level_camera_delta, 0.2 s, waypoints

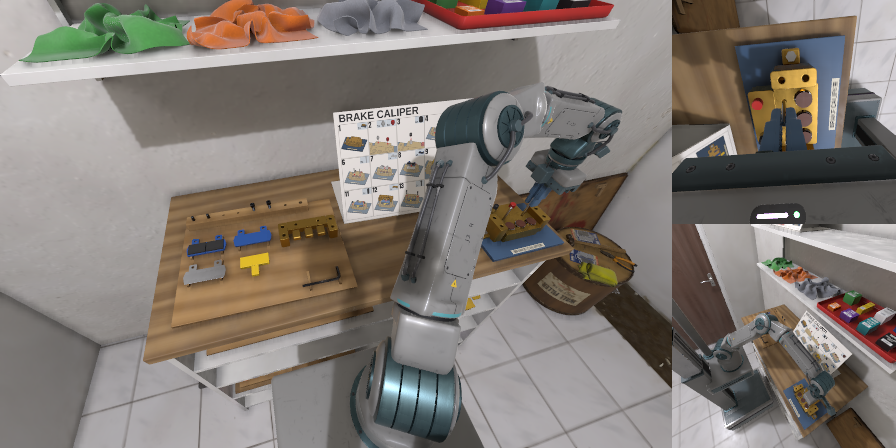R 518 509 532, 0 100 0, 26 0 -97, 4. Base. Head -15 49. Camera 611, 0 75 66, 100 0 0

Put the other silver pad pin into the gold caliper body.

R500506500500500500496 B500500500 E501500
